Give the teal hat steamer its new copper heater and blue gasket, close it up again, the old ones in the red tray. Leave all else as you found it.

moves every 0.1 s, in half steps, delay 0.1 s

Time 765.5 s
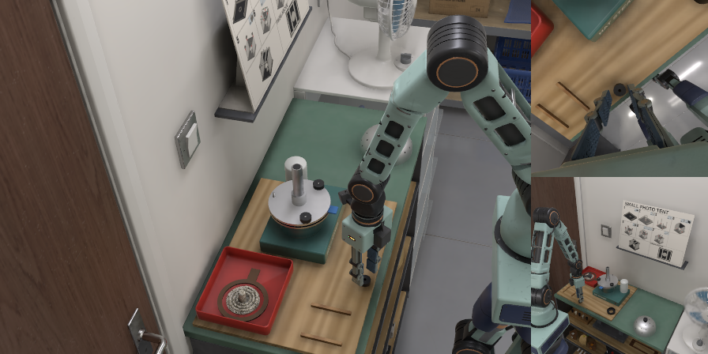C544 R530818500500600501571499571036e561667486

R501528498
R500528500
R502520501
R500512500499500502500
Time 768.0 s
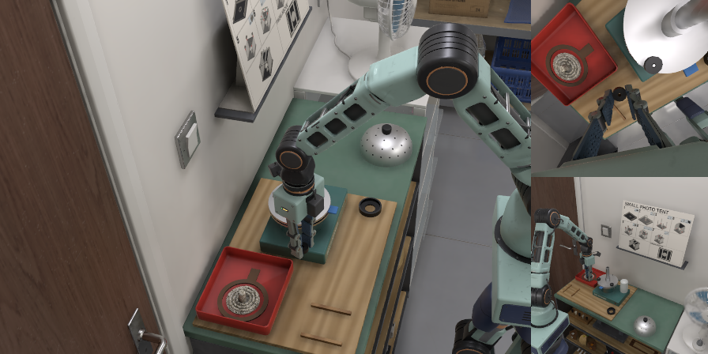C544 R493798507500600501562499578026e556670485

R440472585502492501500
R462480595500492503500
R482488602500492503500
R496496590500494500500
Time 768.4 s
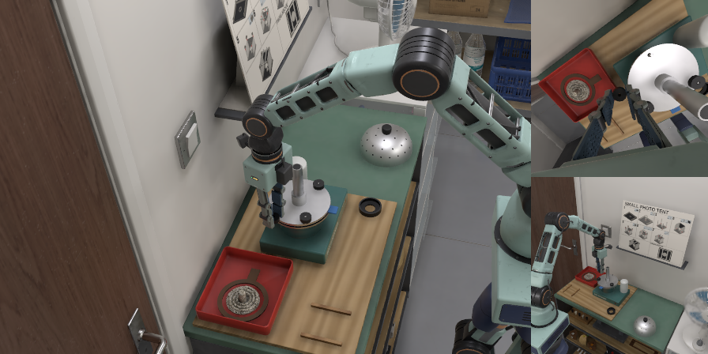C544 R480792525500600501557499582026e549676494

R504498574
R506500555502498501500
R505500539
R503500520
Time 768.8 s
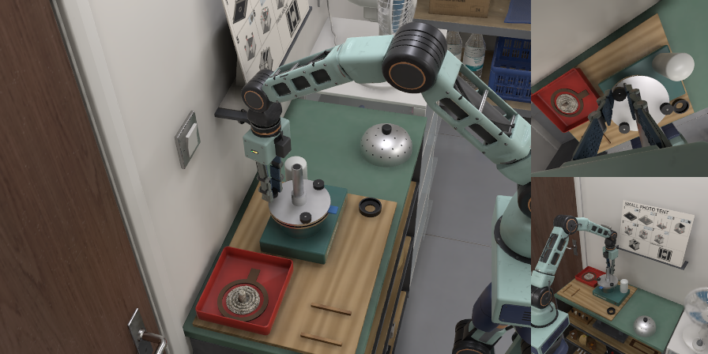C544 R480791542500600500555500584026e548679503

hold
hold
hold
R500510500
